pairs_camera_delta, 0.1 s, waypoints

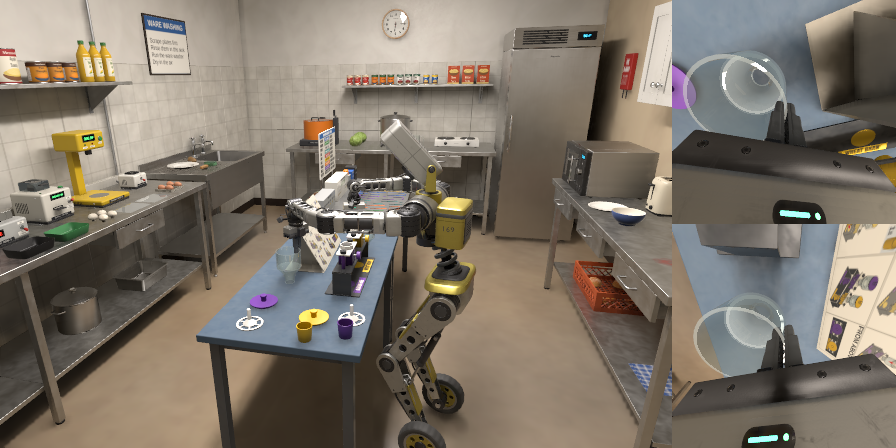R 93 9 2286, 2 95 32, -100 3 -2, 4. L -173 117 1979, 2 95 32, 69 -25 68, 2. Base. Camera 875, -2 -95 -32

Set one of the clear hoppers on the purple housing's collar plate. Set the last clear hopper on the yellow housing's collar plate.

R: position x=-1 y=-28 z=-9 rotation rx=+0.1 ry=+0.7 rz=+0.4 grip=-4 | L: position x=-1 y=-28 z=-9 rotation rx=+0.1 ry=+0.5 rz=+0.3 grip=-2 | base forward=+0 left=+0 turn_left=+0.0
